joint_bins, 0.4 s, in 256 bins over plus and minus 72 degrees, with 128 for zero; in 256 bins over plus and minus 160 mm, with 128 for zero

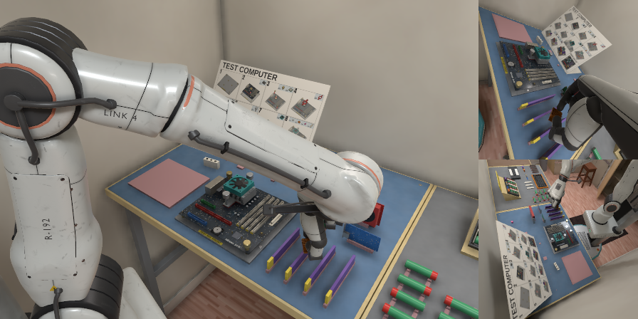R joints 28 2 122 27 65 -123, 496 -81 84, 1 -2 -100, 64 77 -1, 6, tips 24 47 155, 25 84 157, 9 64 89, -14 61 80, -31 59 73. Torso joints 406. Base. Camera 65 -424 667, 49 67 -56, 79 -61 -4

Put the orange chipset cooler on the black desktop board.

110 128 128 113 150 99 0 128 128 128 128 128 128 128 128 128 128 128 128 128 128 128 128 128 128 128
